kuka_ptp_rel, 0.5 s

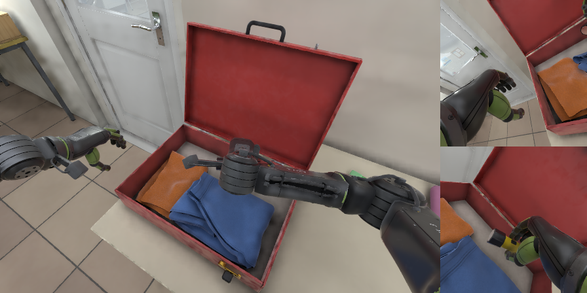R joints 56 22 -77 116 8 -103 85, 475 -44 124, 24 -4 -97, 95 -18 24, 30, tips 16 22 124, 21 66 125, 4 69 125, -13 70 121, -27 64 109. L joints 60 81 -75 120 51 -32 35, 477 297 156, 24 -9 -97, -90 34 -26, 56, tips 15 -12 124, 21 -82 125, 4 -82 125, -12 -83 121, -28 -85 109. Torso joints 425. Base. Head 0 48. Camera 101 2 613, 67 0 -74, 0 -100 0

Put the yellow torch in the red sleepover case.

R: PTP_REL {A1 -1.70, A2 -10.76, A3 0.67, A4 -17.53, A5 -4.66, A6 -4.06, A7 7.00}
R: GRIP(15.8)
L: PTP_REL {A1 0.02, A2 -0.03, A3 0.04, A4 0.12, A5 -0.15, A6 -0.15, A7 0.16}
